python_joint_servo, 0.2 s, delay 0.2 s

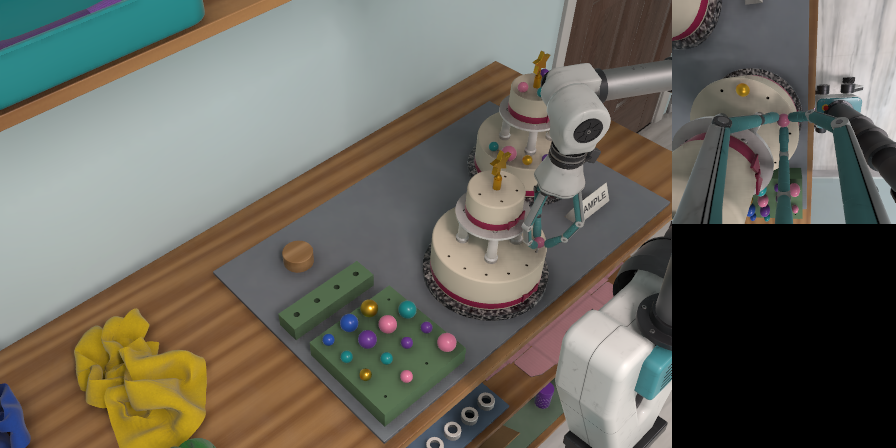R joints 127 73 -113 135 -79 87 94, 329 -233 139, 6 2 -100, -83 55 -3, 16, tips 0 -15 199, 12 7 199, -12 7 200. Torso joints 313. Camera -177 645 1158, 56 -44 -71, -65 -76 -4
arm.servo_j([2.224, 1.269, -1.980, 2.359, -1.385, 1.518, 1.641])
arm.gripper.move(0.016)
arm.move_thumb(0.000, -0.015, 0.199)
arm.move_index(0.012, 0.007, 0.199)
arm.move_middle(-0.012, 0.007, 0.200)
torso.move(0.313)

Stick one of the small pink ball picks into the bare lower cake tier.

arm.servo_j([2.229, 1.268, -2.038, 2.367, -1.421, 1.477, 1.644])
arm.move_thumb(0.000, -0.016, 0.199)
arm.move_index(0.012, 0.008, 0.199)
arm.move_middle(-0.013, 0.007, 0.200)
